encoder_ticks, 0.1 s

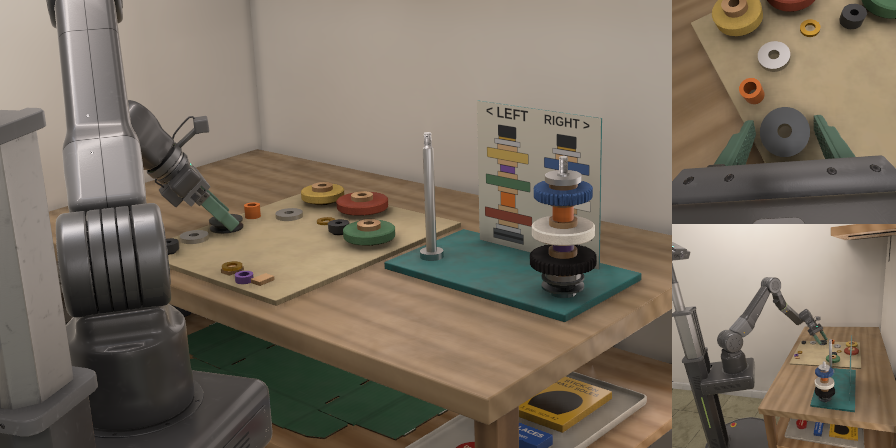R joints -34 58 77 -52 54 -60, 666 195 31, 41 -49 -77, -77 -64 0, 69. Torso joints 471. Base. Camera -926 -705 617, 87 38 -32, 38 -92 -6
1656,2712,2923,1455,2661,1367,69,471,0,0,2048

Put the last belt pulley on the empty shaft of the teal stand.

1656,2717,2927,1444,2657,1380,48,471,0,0,2048
